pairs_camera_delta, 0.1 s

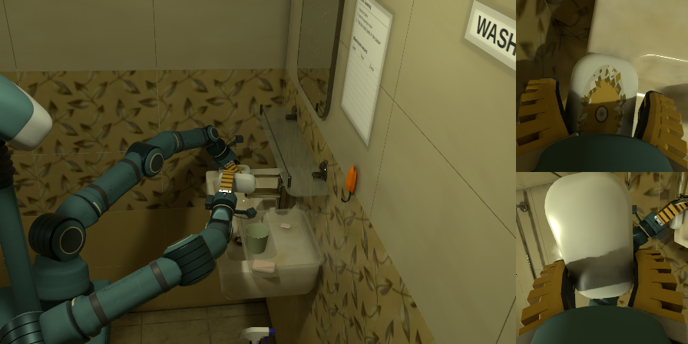R -90 34 1669, 11 -69 72, -3 72 69, 59. L -74 -3 2049, 56 63 53, 19 53 -83, 74. Camera 1092, 5 -85 -53

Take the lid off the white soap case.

R: position x=+0 y=+0 z=+0 grip=-25 | L: position x=+0 y=-2 z=-1 grip=+7
